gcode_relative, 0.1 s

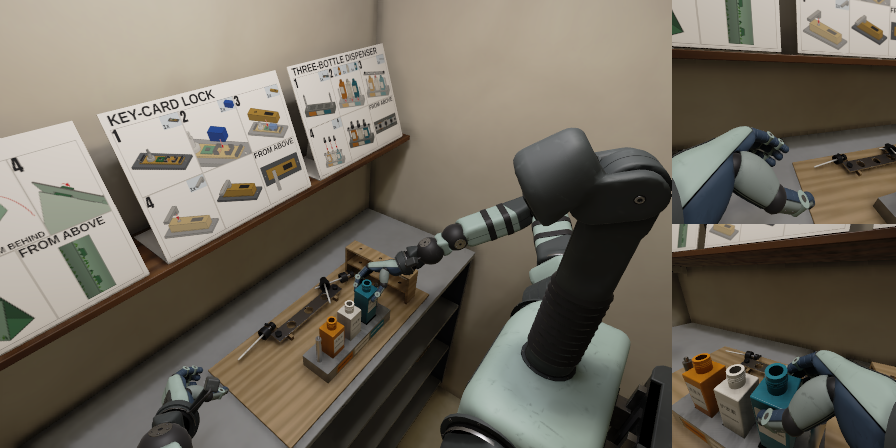R 483 -167 139, 2 73 -68, 100 2 5, 39, tips 13 12 105, 18 64 105, 4 64 105, -10 64 102. L 513 276 228, 11 -76 -64, -99 -14 0, 55, tips 12 -6 105, 18 -73 106, 3 -73 105, -11 -73 102. Base. Camera 54 450 866, 54 -63 -56, -76 -65 -1

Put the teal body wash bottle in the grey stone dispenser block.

T1 G91 G1 X-1.3 Y1.8 Z-1.0 A0.0 B0.0 C0.0 S24.2
